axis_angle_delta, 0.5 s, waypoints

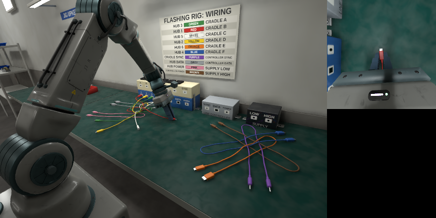R 592 53 15, 8 -34 -94, -98 -20 0, 12. Base. Camera 22 -413 382, 68 61 -40, 64 -77 -9

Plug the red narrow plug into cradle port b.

position: 0.6 4.4 6.4; rotation: -0.03 0.01 1.00 14.4; gripper: 0.0
base: 0.0 0.0 0.0
